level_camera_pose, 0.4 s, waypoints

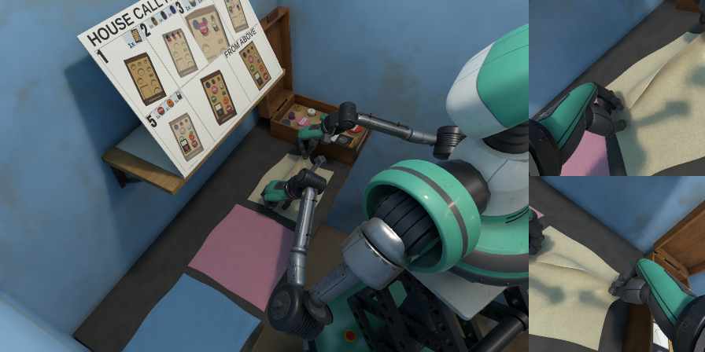R 117 854 825, -4 100 -6, -86 -1 52, 0, tips 12 47 124, 22 45 124, 6 59 125, -10 43 56, -22 41 51. L 24 896 656, 1 100 3, 86 0 -52, 22, tips 15 -29 125, 24 -61 125, 6 -72 125, -10 -40 66, -21 -39 60. Base. Camera 912, -2 76 65, 100 3 0
R529714456496600494414499552000t500500500i500500500m500500500r500500500l500500500 L506724414501600503586500448022t500500500i500500500m500500500r500500500l500500500 B500500500

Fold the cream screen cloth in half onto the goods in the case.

R529714456497600494415500552000t506528486i497488494m500485493l501499501 L506725414501600503586500448000t503473490i498512495m500512496r500500498l501500497
